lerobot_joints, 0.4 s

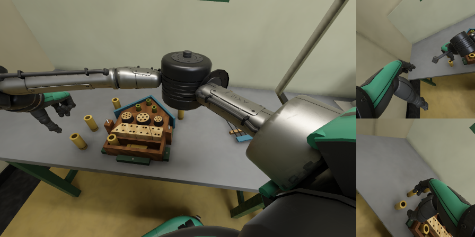R joints 90 -4 -86 75 46 -93 90, 530 132 161, 0 1 -100, 97 -24 0, 51, tips 15 14 124, 24 79 125, 7 80 125, -10 41 66, -22 39 60. L joints 107 85 -62 117 94 -91 24, 410 331 396, 0 0 -100, -99 16 0, 96, tips 15 12 123, 21 -106 124, 4 -106 125, -13 -107 122, -28 -104 102. Torso joints 272. Base. Head -28 43. Camera 114 -39 505, 58 -34 -74, -46 -88 4
{"right_j1.pos": 89.5, "right_j2.pos": -3.5, "right_j3.pos": -85.8, "right_j4.pos": 74.5, "right_j5.pos": 46.2, "right_j6.pos": -92.6, "right_j7.pos": 89.8, "right_grip.pos": 53, "right_thumb_x.pos": 14.8, "right_thumb_y.pos": 13.8, "right_thumb_z.pos": 124.1, "right_index_x.pos": 24.2, "right_index_y.pos": 79.5, "right_index_z.pos": 125.3, "right_middle_x.pos": 6.9, "right_middle_y.pos": 79.7, "right_middle_z.pos": 125.0, "right_ring_x.pos": -10.1, "right_ring_y.pos": 40.6, "right_ring_z.pos": 66.2, "right_little_x.pos": -21.7, "right_little_y.pos": 38.9, "right_little_z.pos": 59.7, "left_j1.pos": 107.3, "left_j2.pos": 84.6, "left_j3.pos": -61.7, "left_j4.pos": 116.9, "left_j5.pos": 94.4, "left_j6.pos": -91.1, "left_j7.pos": 24.5, "left_grip.pos": 100, "left_thumb_x.pos": 15.1, "left_thumb_y.pos": 12.0, "left_thumb_z.pos": 123.1, "left_index_x.pos": 21.1, "left_index_y.pos": -105.7, "left_index_z.pos": 124.2, "left_middle_x.pos": 4.0, "left_middle_y.pos": -106.2, "left_middle_z.pos": 125.3, "left_ring_x.pos": -12.5, "left_ring_y.pos": -106.9, "left_ring_z.pos": 121.5, "left_little_x.pos": -28.1, "left_little_y.pos": -104.4, "left_little_z.pos": 102.2, "t1.pos": 272.1, "forward.pos": 0.0, "left.pos": 0.0, "turn_left.pos": 0.0, "pan.pos": -27.8, "tilt.pos": 43.0}

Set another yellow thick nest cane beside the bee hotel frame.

{"right_j1.pos": 86.5, "right_j2.pos": -4.1, "right_j3.pos": -87.8, "right_j4.pos": 73.0, "right_j5.pos": 43.8, "right_j6.pos": -90.3, "right_j7.pos": 91.3, "right_grip.pos": 42, "right_thumb_x.pos": 15.3, "right_thumb_y.pos": 19.5, "right_thumb_z.pos": 124.1, "right_index_x.pos": 23.6, "right_index_y.pos": 75.8, "right_index_z.pos": 125.3, "right_middle_x.pos": 6.3, "right_middle_y.pos": 77.6, "right_middle_z.pos": 125.0, "right_ring_x.pos": -10.2, "right_ring_y.pos": 40.6, "right_ring_z.pos": 65.2, "right_little_x.pos": -20.7, "right_little_y.pos": 38.8, "right_little_z.pos": 58.7, "left_j1.pos": 107.3, "left_j2.pos": 84.6, "left_j3.pos": -61.7, "left_j4.pos": 116.9, "left_j5.pos": 94.4, "left_j6.pos": -91.1, "left_j7.pos": 24.5, "left_grip.pos": 100, "left_thumb_x.pos": 15.1, "left_thumb_y.pos": 12.0, "left_thumb_z.pos": 123.1, "left_index_x.pos": 21.1, "left_index_y.pos": -105.7, "left_index_z.pos": 124.2, "left_middle_x.pos": 4.0, "left_middle_y.pos": -106.2, "left_middle_z.pos": 125.3, "left_ring_x.pos": -12.5, "left_ring_y.pos": -106.9, "left_ring_z.pos": 121.5, "left_little_x.pos": -28.1, "left_little_y.pos": -104.4, "left_little_z.pos": 102.2, "t1.pos": 272.1, "forward.pos": 0.0, "left.pos": -0.1, "turn_left.pos": 0.0, "pan.pos": -27.8, "tilt.pos": 42.9}
